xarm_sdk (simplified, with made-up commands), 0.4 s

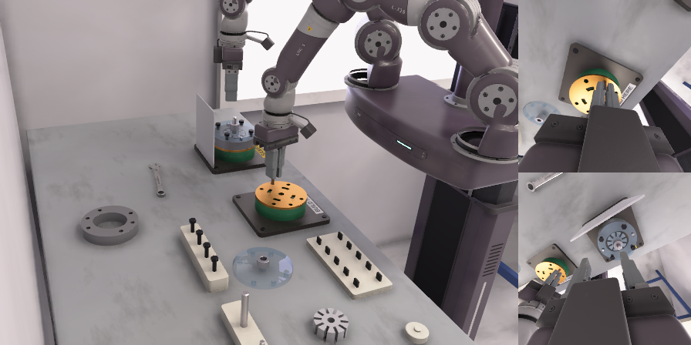R 348 -379 1053, 0 0 -100, -33 -94 0, 56. L 323 -157 931, 0 2 -100, -97 -24 -1, 7. Base. Camera 839 833 1527, -38 -79 -47, -91 41 6
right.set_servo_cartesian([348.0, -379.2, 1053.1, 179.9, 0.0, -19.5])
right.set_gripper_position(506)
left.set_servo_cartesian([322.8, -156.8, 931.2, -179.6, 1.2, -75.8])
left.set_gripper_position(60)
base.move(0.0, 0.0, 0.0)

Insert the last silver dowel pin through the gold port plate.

right.set_servo_cartesian([348.1, -379.4, 1053.0, 180.0, -0.1, -19.5])
left.set_servo_cartesian([323.0, -157.0, 931.3, -179.7, 1.3, -75.9])
left.set_gripper_position(213)
base.move(-0.1, 0.0, 0.0)
